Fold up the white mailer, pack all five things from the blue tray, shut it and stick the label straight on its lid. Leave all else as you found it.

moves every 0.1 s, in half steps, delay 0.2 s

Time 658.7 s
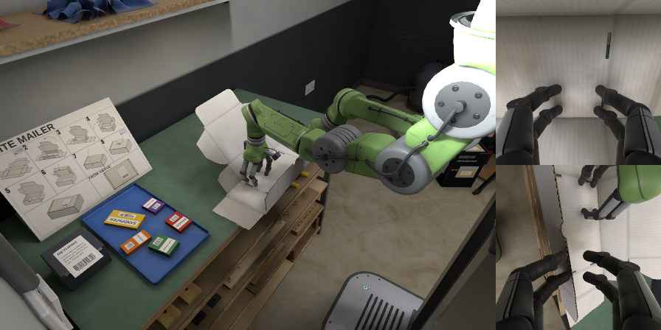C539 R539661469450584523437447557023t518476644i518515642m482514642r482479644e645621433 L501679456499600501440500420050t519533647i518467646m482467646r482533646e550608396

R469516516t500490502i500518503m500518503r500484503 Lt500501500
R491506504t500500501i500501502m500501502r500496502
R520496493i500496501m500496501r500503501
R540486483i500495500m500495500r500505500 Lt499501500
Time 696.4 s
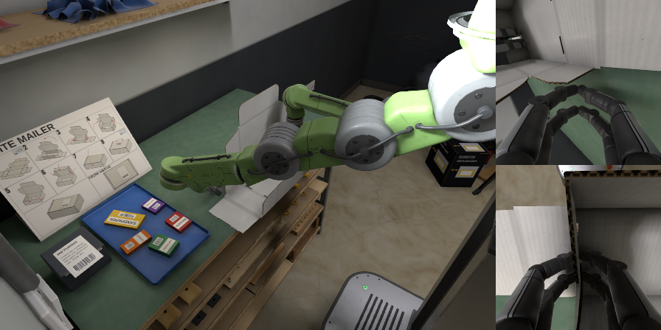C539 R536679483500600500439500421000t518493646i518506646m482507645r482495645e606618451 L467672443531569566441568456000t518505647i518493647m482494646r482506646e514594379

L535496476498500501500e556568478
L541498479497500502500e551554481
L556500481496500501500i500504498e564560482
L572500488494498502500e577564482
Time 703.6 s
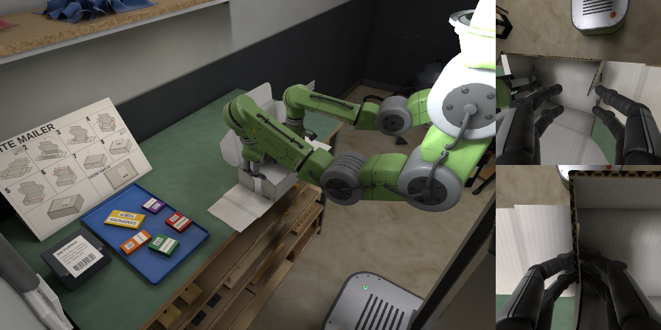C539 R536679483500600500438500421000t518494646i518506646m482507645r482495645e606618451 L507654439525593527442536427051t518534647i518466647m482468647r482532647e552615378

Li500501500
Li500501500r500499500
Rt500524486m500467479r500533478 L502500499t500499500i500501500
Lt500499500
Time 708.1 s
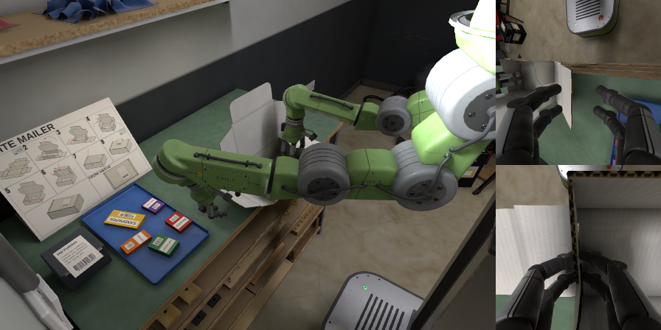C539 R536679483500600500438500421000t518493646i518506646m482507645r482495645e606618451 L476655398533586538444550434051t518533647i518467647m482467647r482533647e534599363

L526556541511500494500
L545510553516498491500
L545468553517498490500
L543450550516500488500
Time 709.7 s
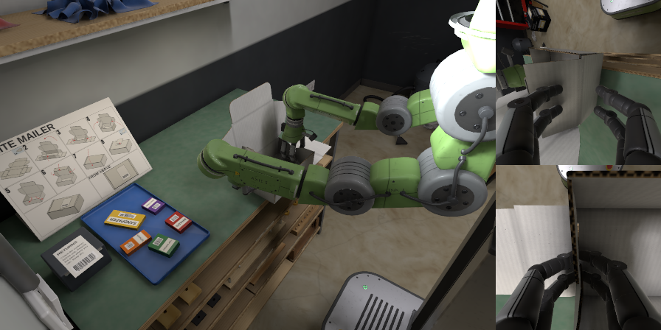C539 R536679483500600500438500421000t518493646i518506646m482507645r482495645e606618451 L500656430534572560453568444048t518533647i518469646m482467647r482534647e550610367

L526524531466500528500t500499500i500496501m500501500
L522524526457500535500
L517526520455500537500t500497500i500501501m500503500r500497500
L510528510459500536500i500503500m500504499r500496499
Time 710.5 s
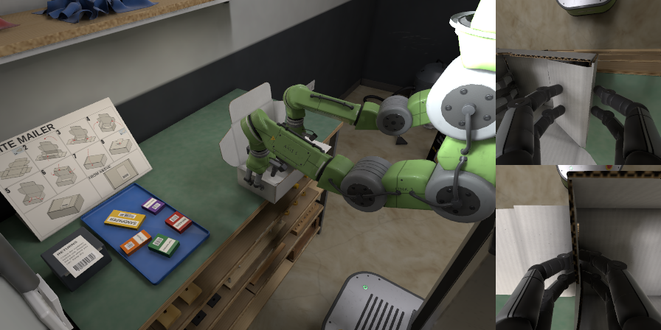C539 R536679483500600500438500421000t518494646i518506646m482507645r482495645e606618451 L506666438503596526437523425042t518528646i518470646m482473646r482527646e562615372

L498524494487500510500m500501500
L498522494487500512500
L494518492485500514500t500495499i500507499m500505499r500494499
L494512492488500511500
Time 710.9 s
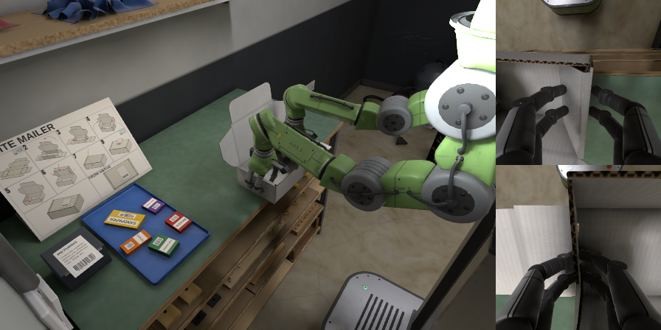C539 R536679483500600500438500421000t518494646i518506646m482507645r482495645e606618451 L505671437496598517436511424034t518525646i518475645m482477645r482523645e564616374

L495506494494500509500m500506499
L496502495496500508500t500496499i500507499m500506499r500495499
L496502495498500507500t500495499i500508499m500507499r500494499
L498500497499500506500t500494499i500509498m500508498r500493499
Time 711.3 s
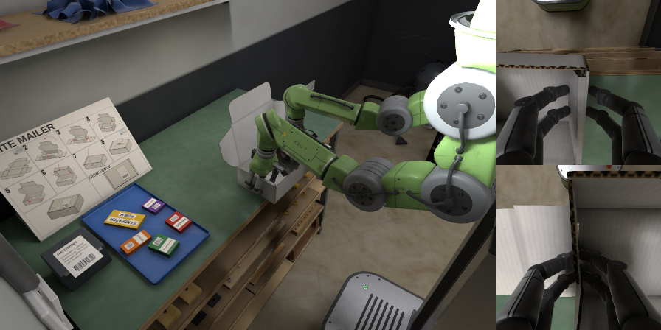C539 R536679483500600500438500421000t518494646i518506646m482507645r482495645e606618451 L504673436489599511436501424025t518521645i518480644m482481644r482518644e565617374

Lt500495499i500509498m500509498r500493499
Lt500495499i500508498m500508498r500494499
Li500508498m500508498r500494498
Lt500496500m500507498r500494498
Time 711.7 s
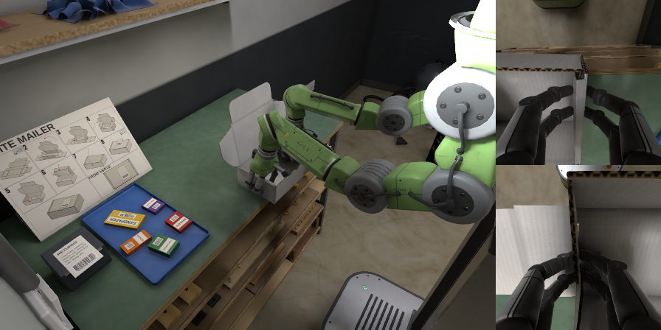C539 R536679483500600500438500421000t518494646i518506646m482507645r482495645e606618451 L504673435486598510436499424011t518514644i518486644m482487644r482512644e566618373

Lt500496500i500507498m500508498r500493498
L500498500t500493498i500512495m500513495r500487495
L499496498t500493497i500514494m500514494r500486494
Lt500492496i500515493m500515492r500485493
L498496497t500492496i500516493m500517492r500485493
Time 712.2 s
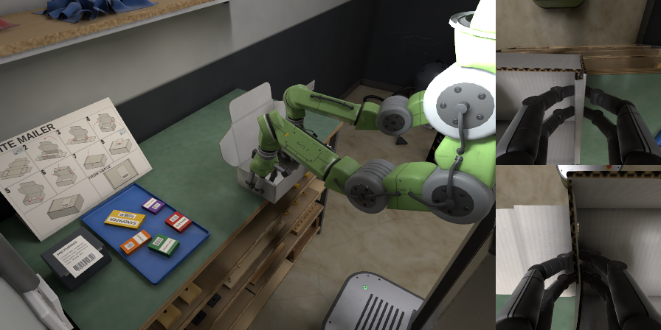C539 R536679483500600500438500421000t518494646i518506646m482507645r482495645e607618451 L504673435486598510436499424005t518510644i518489644m482490644r482510644e566618373

Lt500491496i500517492m500518491r500484492
Li500518491m500519490r500483491
L498500497t500490495i500519490m500520490r500482491
L496502495t500489495i500520490m500521489r500481490
L496502495t500488494i500521489m500522488r500480490
Li500523488m500524487r500479489
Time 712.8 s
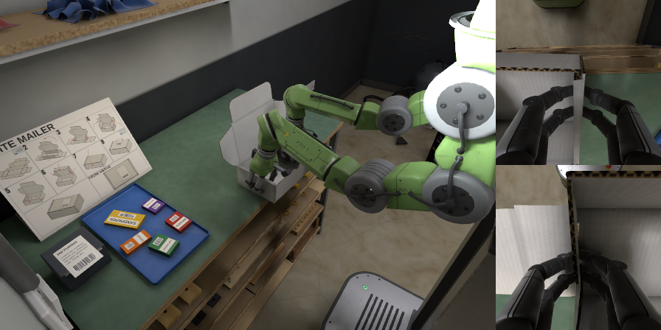C539 R536679483499600500438500421000t518494646i518506646m482507645r482495645e607618451 L503672435486598511436499424004t518510643i518490644m482490644r482509643e566618373

Lt500487493i500524487m500525486r500478488
Ri500465477 Li500525486m500526485r500477487
Rt501519490i500473484m500474486r500526485 Lt500486492i500526485m500527484r500476486
R508510497t500507497i500490496m500491496r500509496 Lt500485492i500527485m500528484r500475486
R508502497t500499500i500501500m500500501r500500501 Li500527484m500528483r500475485
Rt500499500m500501500r500499500
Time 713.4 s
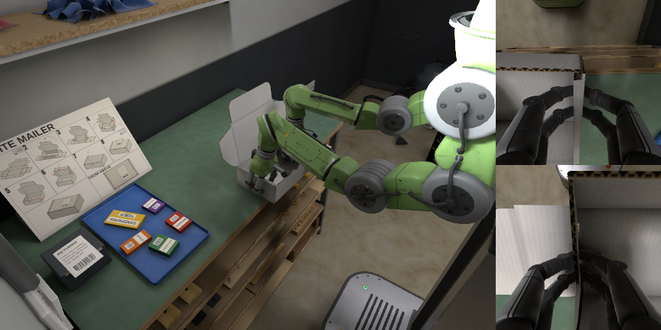C539 R536679483499600500438500421000t518493646i518506646m482507645r482495645e607618451 L503673435486598511436499424003t518509643i518490644m482490644r482509643e566618373

Rt500498500i500501500m500501500r500499500
Rt500498499i500501499m500502499r500498499 Lt500490495i500519490m500521489r500482491
R504496499t500494500i500506500m500505500r500494500 Lt500491496i500517492m500519491r500484493
R504468499t500489500i500512500m500511500r500488500
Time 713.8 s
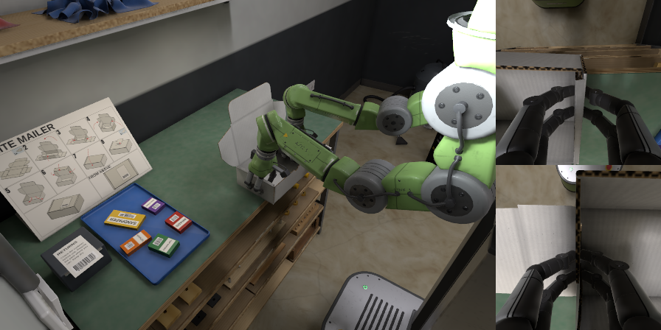C539 R537679483500600500438500421001t518491646i518508646m482510646r482492646e607618450 L503673435486598510436499424003t518509643i518490643m482490644r482509643e566618373

R502436499i500510501m500509501r500490501 Lm500518491r500483492
R502418499t500495501m500505501r500494501
R502416499
R500414500
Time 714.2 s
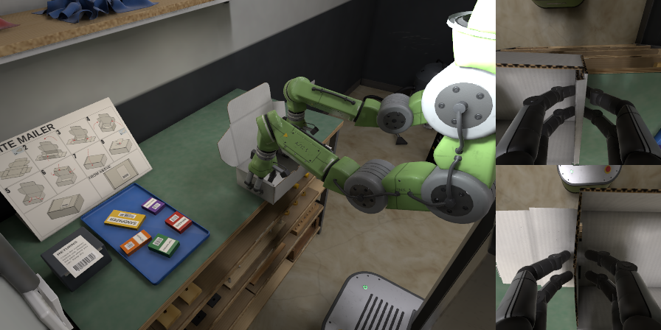C539 R537671483500600500438500421021t518481646i518518646m482519646r482482646e607616450 L503673435486598510436499424004t518510644i518490644m482490644r482510644e566618373

R494420495496500501500t501503500i500497500m500497500r500503500
R465444471486498511500t501506500i500495500m500495500r500505500 L503500498500494500500
R433472445473498523500i500495500m500495500r500505500 L506500498500490500500
R415486431466498531500t500506500i500495500m500495500r500505500
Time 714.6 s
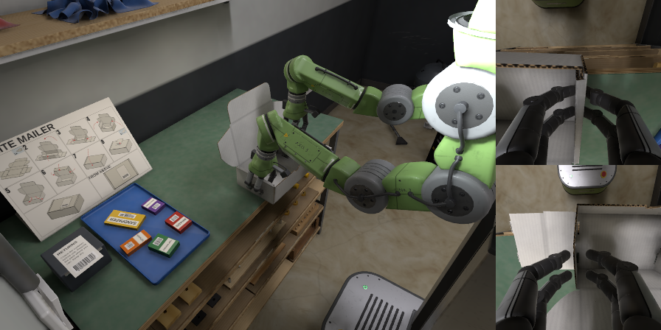C539 R536654482499600498438498421020t518482647i518518647m482518647r482482647e605609451 L503673435486598510436499423004t518510644i518490644m482490644r482510644e566618373

R412488431464498532500t500506500i500495500m500495500r500505500 Lt500487493i500519490m500521488r500480489
R411488429463496533500t500506500i500495500m500495500r500505500 Lt500485491i500522488m500525486r500476486
R411488429464496535500t500506500i500495500m500495500r500505500 Lt500482490i500525486m500527484r500474484
R411490429464498535500t500505500i500495500m500495500r500505500 Lt500483490i500525485
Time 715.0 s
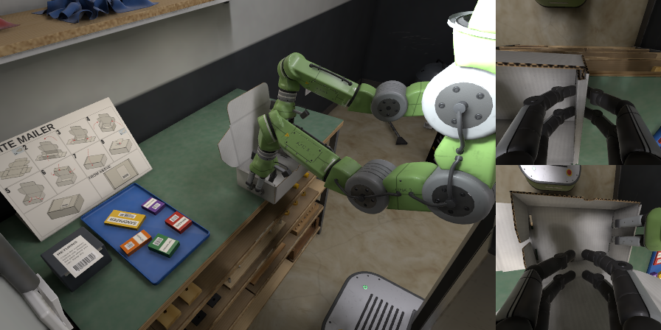C539 R518651468479595475443468424006t519490647i518512647m482512647r482488647e601607452 L503673434485598510439498421003t518510644i518491643m482490644r482509644e566618373

R413494428465498534500i500495500m500495500r500505500 L502498499
R420512425473500528500t500504498i500495498m500495498r500505498 Lt500488494i500517491m500520489r500481490
R435530431483500518500t500512494i500483492m500484492r500516492 Lt500490495i500515493m500518491r500484492
R462528453t500507497i500491496m500492496r500508496
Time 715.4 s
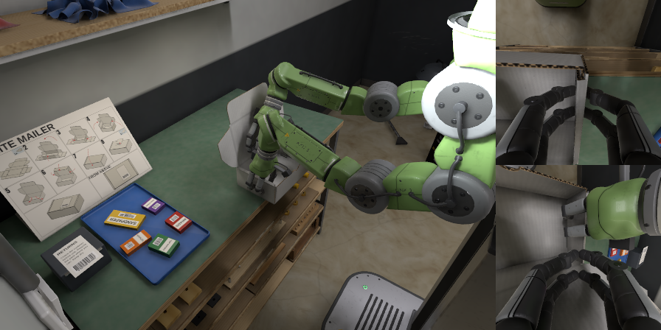C539 R499649452461579453455439435000t519494647i518508647m482507647r482493647e596607453 L503673434485598510439499421003t518510643i518491643m482490644r482509643e566618373

R486512481t500504499i500494498m500495498r500505498 Lr500483492
R500514497
R504526502t500504498i500495498
R505532504m500495498r500505498
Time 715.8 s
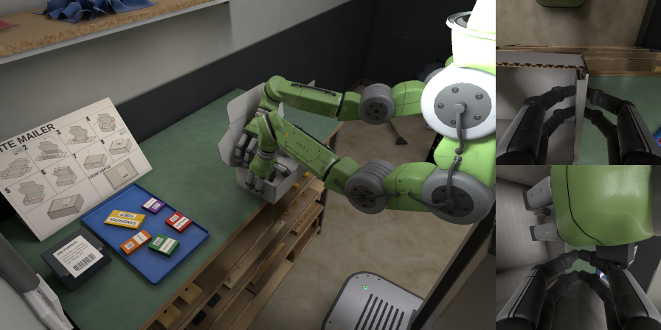C539 R491654444457575449458434438000t519495647i518507647m482506646r482494646e592608451 L503673434485598510439499421004t518510644i518491643m482490644r482510644e566618373

R506528505
R506526505t500503498m500496498r500504498
R509534506t499505497i500487494m500490495r500510495
R510540507t499512493i500473485m500475486r500521488 Lt500488494i500517491m500520490r500481490
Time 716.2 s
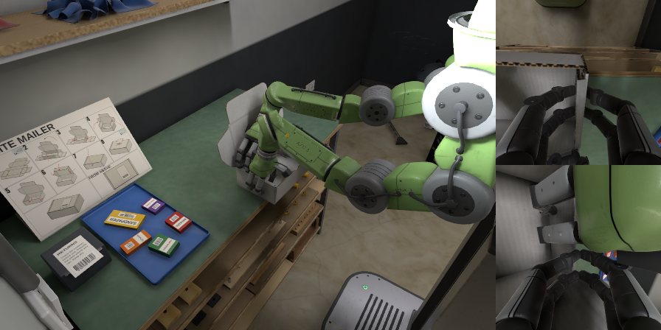C539 R492659445456574449459433438000t519498645i518509648m482507647r482495646e592610451 L503673434485598510439499421004t518510644i518491644m482490644r482510644e566618373

R510544507t499518488i500461474m500463475r500529479 Lt500486493i500520489m500523488r500478488
R508540504i500459473m500461474r500527482 Lt500484491i500524487m500526485r500475485
Rt499513493i500459474m500461475r500524484 Lt500487493i500519490m500521489r500479489
R507532500502500496500t499509496i500464479m500466480r500519489 Lt500495498i500507497m500508497r500493497
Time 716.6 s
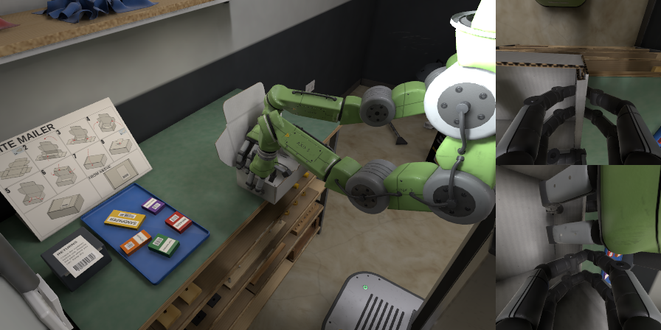C539 R492662446455573449460432438000t519507640i518513648m482510647r482502641e592610452 L503673434485598510439499421004t518510644i518491644m482490644r482510644e566618373

Rt499505498i500469484m500472485r500514493 Lt500501500i500499500m500499500r500501500
Rt499500501i500475489m500478490r500508497 Lt500502500i500499500m500499500r500501500
Rt499496503i500481493m500484493r500502500 Lt500502500i500499499m500499499r500502500
Rt499495504i500484494m500486495r500500502 Lt500502500i500498500m500498500r500502500
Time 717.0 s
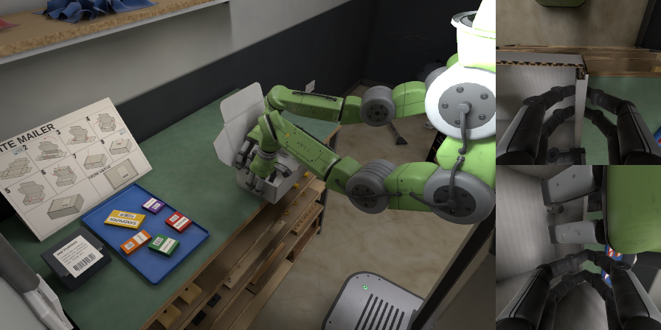C539 R492662447455573448460432439000t519507640i518514648m482511648r482503641e592611452 L503673434485598510439498421007t518512644i518489644m482488645r482511644e566618373

Ri500483494 Li500498500m500498500
Li500499500m500499500
Lt500499500
Lt500501501i500497501m500498501r500502501
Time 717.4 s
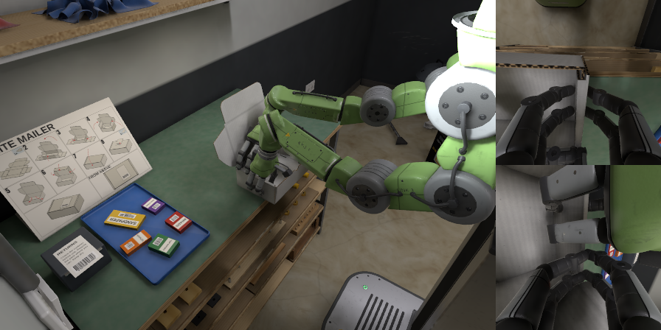C539 R493662447455573448460432439000t519507641i518515649m482512649r482503642e592611452 L504673434485598510439499421011t518514644i518487644m482486645r482513644e566618373

Lt500504502i500495502m500496502r500504502
hold
Lt500504501i500496501m500496501r500504501
Li500497501
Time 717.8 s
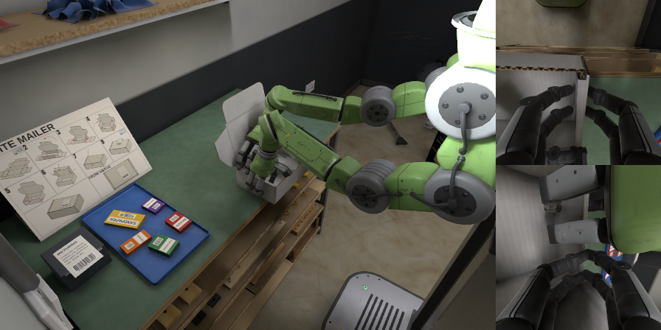C539 R493662447455573448460432439000t519507641i518515649m482512649r482503642e592611452 L504673434485598510439499421016t518516645i518484645m482484646r482516645e566618373

Lt500502501r500503501
Lm500498500
Lm500499500
hold
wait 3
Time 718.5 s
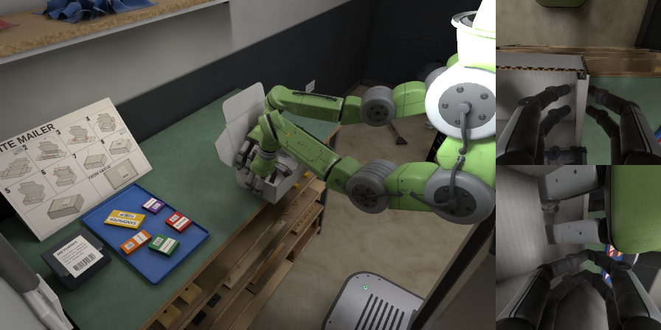C539 R493662447455573448460432439000t519507641i518515649m482512649r482503642e592611452 L504673434485598510439499421023t518520647i518481646m482480646r482520647e566618373

L496502501
hold
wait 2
R517488512t499491504i500485495m500488495r500496502
R529450531t499480506i500498497m500501497r500483504 Lt500502500i500497500m500497500r500503500
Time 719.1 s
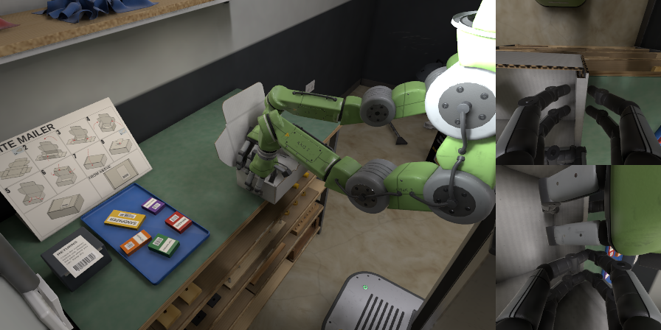C539 R493662447455573448460432439000t519507641i518515649m482512649r482503642e592611452 L503673434485598510439499421023t518520647i518481646m482480646r482520647e566618373

R547434549506500498500t500473504i500514498m500517498r500472503e530504510 Lt500508500i500492500m500492500r500508500
R567444559511502494500t500473502i500522499m500524500r500471502 L506496501i500492500m500492500
R585462566514502492500t500479500
R589468568514502492500 L507496500498500501500
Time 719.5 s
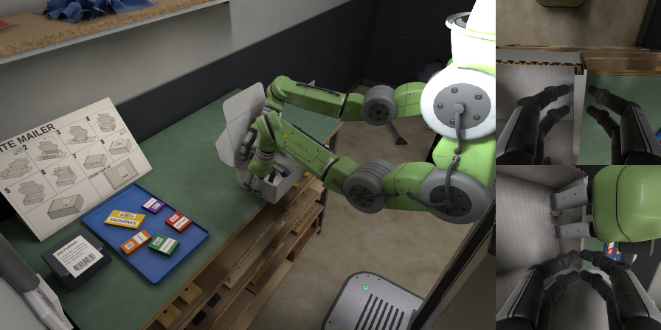C539 R497655453456575450458434438009t518488646i518513646m482513646r482488646e596611454 L502673435486598510439499421028t518522647i518478646m482478646r482522647e566618373

R602482566514502489500 L504502502493500500500
R611488564515502486500t500498500 L502508506489500498500
R617492562514500485500i500501500 L503510508486500498500
R619490561514500485500 L505506506483500498500
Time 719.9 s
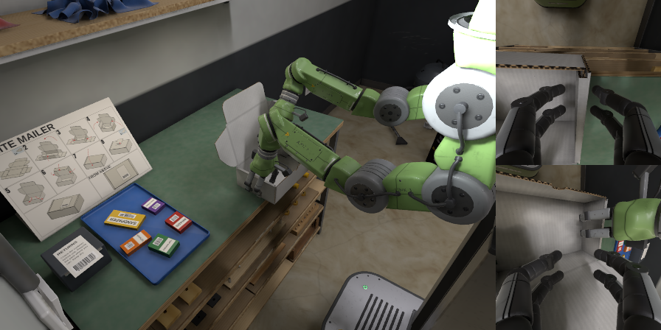C539 R516649466459581459454443433048t518468646i518532647m482532647r482468647e607613455 L504673435485599508439497421039t518528647i518472647m482472646r482528647e566617374

R620490559514500485500 L506506505483500498500
R620496559514500485500 L505508504486500498500
R607526562509500486500 L506514501492500499500
R597558565505498486500 L502518499
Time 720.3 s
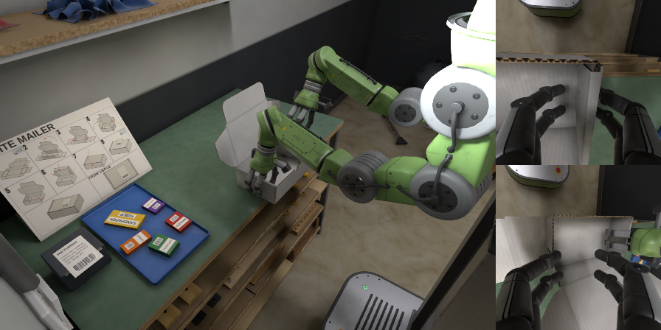C539 R540647479466588468448454428050t518467647i518533647m482533647r482467647e619613453 L504675436487599497439489422039t518528647i518472647m482472646r482528647e563615379

R589578568502498486500 L500524497
R585580566502500489500 L499522498
R575582556503500490500 L500518497
R561588544501500492500
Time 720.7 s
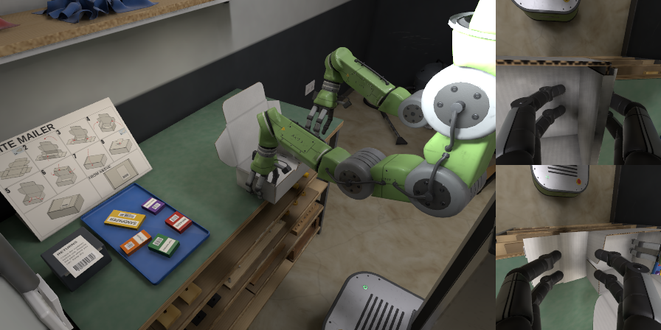C539 R560657493474592471445461426050t518467647i518533647m482533647r482467647e626615454 L505678436488599493439487422038t518528647i518473646m482472646r482528647e562615382

R535592529499500496500 L498516494i500496503
R513590510496500501500 Li500495503m500498501
R490556487488502511500e505528504 Li500494504e503504498
R478512471480502517500 Lm500497502
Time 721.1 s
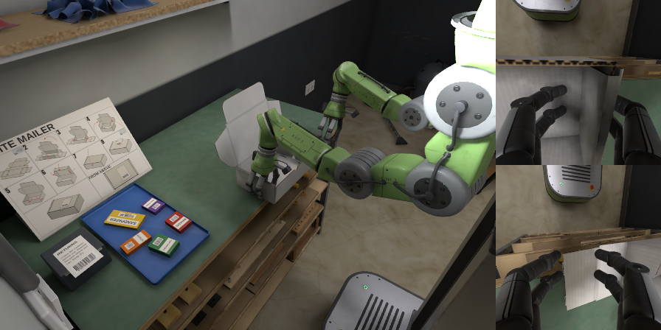C539 R573674502479593470443463426050t518467647i518533647m482533647r482467647e628621457 L505678437488599494439488422036t518528647i518475644m482474646r482528647e561615382

R478468471484500515500 Li500493505
R484438479490500507500 Li500492505
R485422484495500504500 Li500492504m500496501
R485418484495500504500 Li500491504
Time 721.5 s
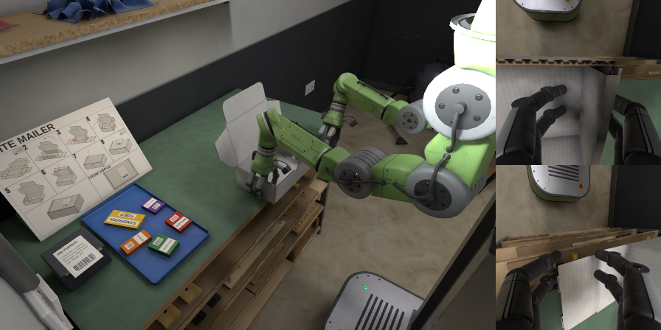C539 R570679499470587460447450431050t518467647i518533647m482533647r482467647e629623458 L505678437489599494438488422037t518528647i518475645m482473647r482528647e561615382

R482420479495500504500 Li500490504
R478422474494500502500
R472426466492500503500r500502499 Li500489504
R465430461492498503500 L501518494498498504500i500489503
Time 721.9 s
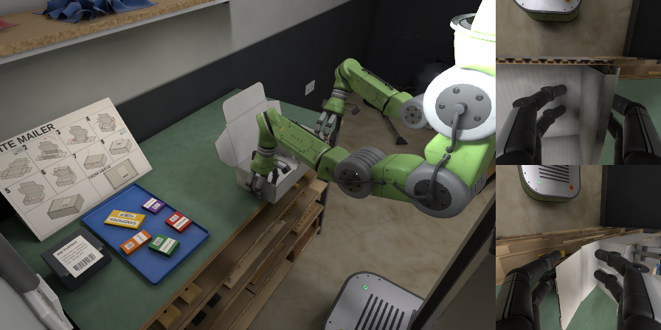C539 R568663495467585458448447433050t518467647i518533647m482533647r482466647e629617457 L505678437489599494438488422037t518528647i518475646m482472647r482528647e561615382

R459438453495498504500r500503499 Li500488503
R456448445 Lm500498500
R454458439 Li500487504
R451464439r500503500
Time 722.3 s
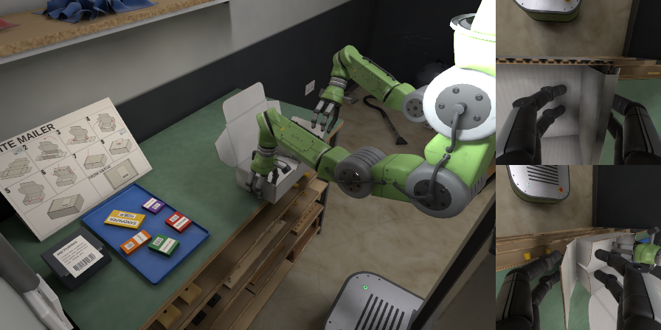C539 R561648487466583455449443435050t518467647i518533647m482533647r482466647e628611455 L505678437489599493439488422037t518528647i518475646m482472647r482528647e561615382

R449472436 Li500486504
R451476439r500503500 Lm500499500
R474458469r500503500e490490497 Li500485504
R503442508e491478512
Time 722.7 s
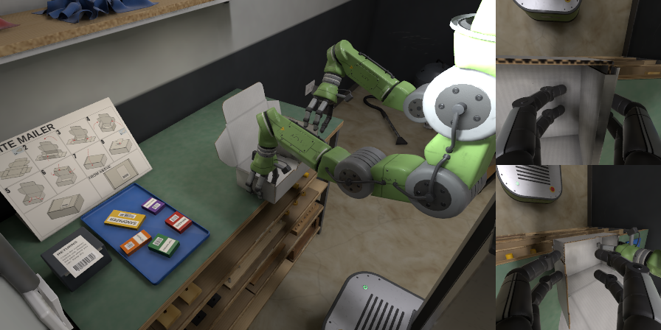C539 R552641475466582455449443435050t518467647i518533647m482533647r482466647e626608451 L505678437488599493439488422037t518528647i518474646m482471647r482528647e561615382

R529472555500500500500e498478524 Li500484504m500501500e505510496
R545522589503500498500e500484533
R552550606504500495500r500499500e502486539 L500520497e505512496
R553552610506500495500r500498500e499492546 Li500484504
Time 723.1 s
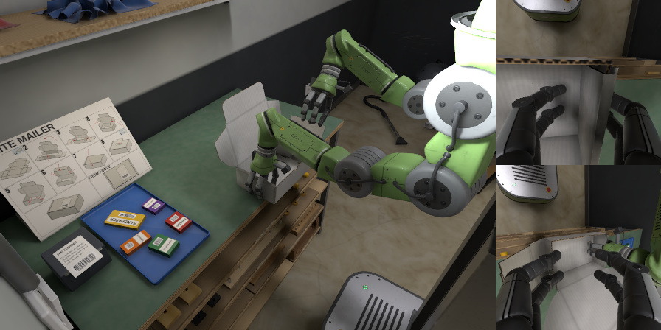C539 R551633475465582455450443435050t518467647i518533647m482533647r482469647e624605452 L505678437489599493439488422038t518528647i518474646m482470647r482528647e561615382

R553552610506500495500e500496550 Li500483504m500501500
R552554609506500495500e498498554
R547562602506500495500 Li500482503
R541574594506500495500
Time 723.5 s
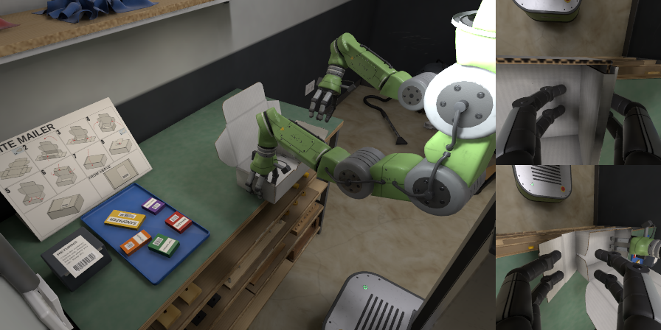C539 R562643497468584457448446433050t518467647i518533647m482533647r482468647e624603462 L505678437489599493439488422038t518528647i518474646m482471647r482528647e561615382

R528586579508502497500 Li500481503
R513596560504502499500
R488584511498502504500
R465556467492500509500 Li500481504
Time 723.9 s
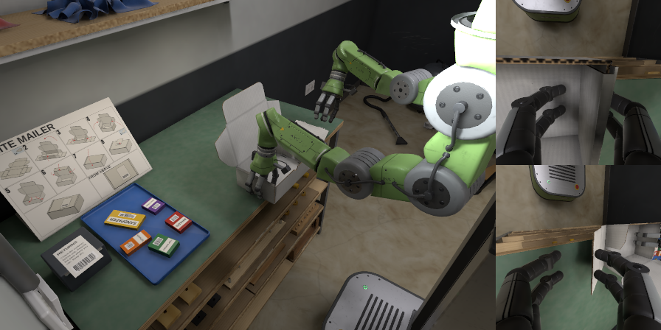C539 R571658517470586459447449432050t518467647i518533647m482533647r482467647e623606474 L505678437489599493439488422038t518528647i518473646m482472647r482528647e561616382

R455508444487500512500 Li500480504
R456468445484502515500
R459450449485502514500 Li500479504
R460452447487500510500
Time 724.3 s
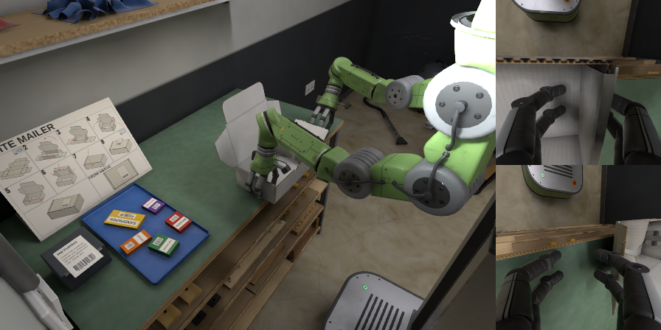C539 R566669514466582453450442436050t518467647i518533647m482533647r482467647e622611475 L505678437489599493438487422038t518528647i518474646m482472647r482528647e561616382

R457458447490500507500 Li500479504
R456466445492500506500
R456474445494500505500 Li500478504
R458482444496502505500m500500499
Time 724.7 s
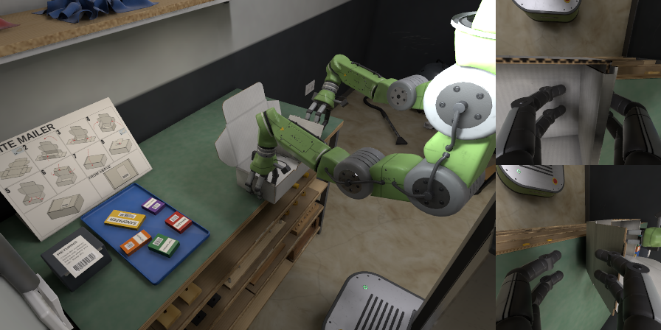C539 R557659503459574447454433441050t518467647i518533647m482533647r482467647e622609470 L505678437489599493438487422038t518528647i518473646m482472647r482528647e561616382

R463492451502506506500
R469502456506510508500i500501500m500501500 Li500478504
R471506459507512510500 Li500477504
R471508459506510511500t500499500
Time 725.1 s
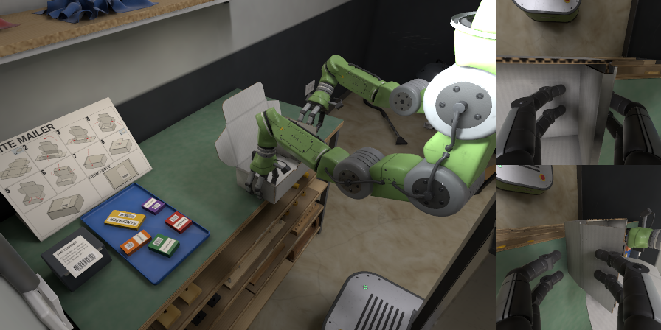C539 R549655492456572447455431443050t518467647i518533647m482532646r482467647e622611463 L504678437489599493438488422039t518528647i518473646m482472647r482528647e561615382

R470512460502506509500
R472518463
R475522467514502489500
R475524471533500475500t500501500i500502501m500499500r500501500 Li500477504
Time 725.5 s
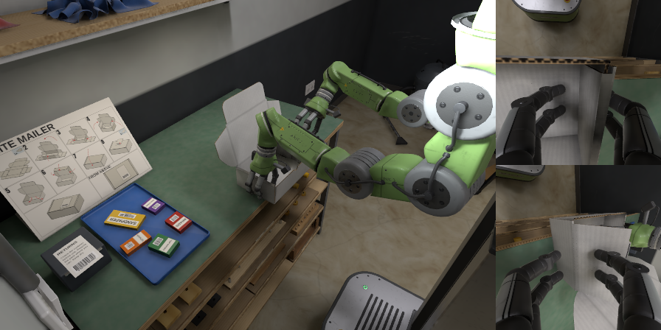C539 R543656484448571453456430443048t518466647i518531646m482534647r482467647e625616455 L504678436489599493439487422039t518528647i518473646m482472647r482528647e561615382

R478524474545500466500i500503501
R484526479546500465500t500503500i500499501m500497500r500503500 Li500476504
R490530487543500467500t500502500i500498500
R495532496538500471500t500505499i500492499m500492499r500508499
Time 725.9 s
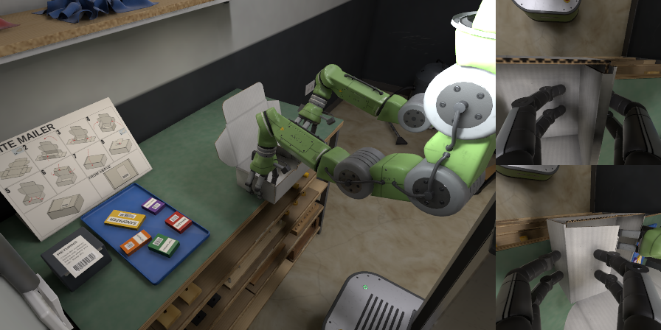C539 R538661478458585467448448432048t518467647i518531646m482533647r482468647e623616450 L504678436489599493438487422039t518528647i518473646m482472647r482528647e561615382

R497530500529500478500t500505499i500491498m500492498r500508498
R500526503519500486500m500493498
R502524503513500490500 Li500476503
R502524503512500489500
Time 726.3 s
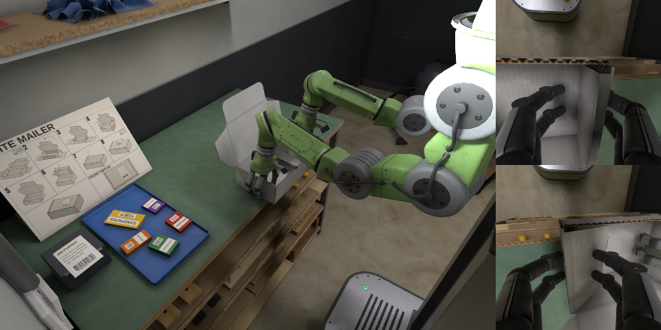C539 R538666477476597491440478423041t518471646i518528646m482527646r482472646e619616447 L504678436489599493438488422040t518528647i518472647m482472647r482528647e561615382

R504524505513500488500
R504520509516500488500r500502500
R504514509514500492500t500505500i500494500m500496500r500505500e496512495 Le508506497
R505508506510500497500r500505500
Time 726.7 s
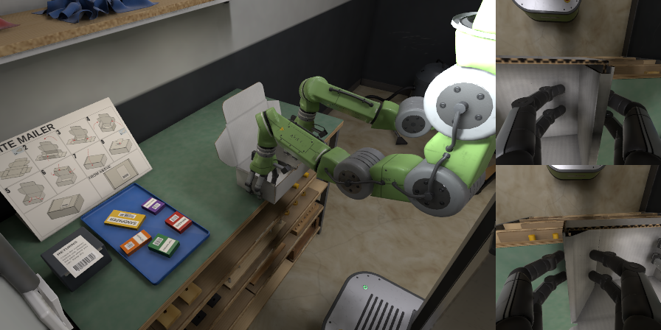C539 R538670478483599500439490421035t518473646i518524644m482523645r482475645e618617446 L504678436489599493438488422040t518528647i518472647m482472647r482528647e561615382

R505506506509500498500t500505500i500494500m500496500r500505500
R503504508507500500500t500504500i500493500m500496500r500505500
R502504506504500499500t500505499i500492499m500494499r500505499
Rt500505498i500490498m500493498r500507498
